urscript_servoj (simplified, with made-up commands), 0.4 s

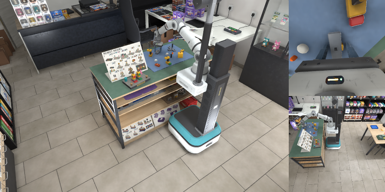R joints -2 59 69 0 52 -122, 738 21 26, 0 0 -100, 83 56 0, 60. Torso joints 500. Base. Camera -994 1189 1120, 66 -36 -65, -51 -86 -4
servoj([-0.0300, 1.0250, 1.2013, 0.0021, 0.9137, -2.1373])
rq_move(116)
set_torso([0.500])
set_base([0.000, 0.000, 0.0000])

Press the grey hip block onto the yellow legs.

servoj([-0.0321, 1.0315, 1.2010, -0.0028, 0.9084, -2.1323])
